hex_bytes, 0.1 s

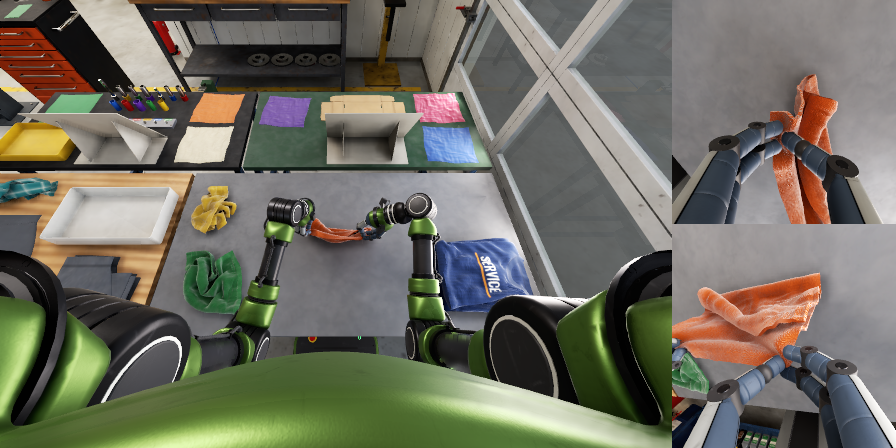R 106 759 359, -30 95 0, 94 30 -15, 0, tips 0 -7 145, 12 7 146, -12 2 147. L -106 776 393, 0 100 1, 47 0 88, 0, tips 0 6 145, 12 -9 147, -12 -9 147. Base. Head 0 62. Camera 1747, 0 88 47, 100 0 0

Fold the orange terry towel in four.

82D79F73386D7F5819FFF8008008008008008008008008008158137308147F381EFFF800800800800800800800800800800800800800800
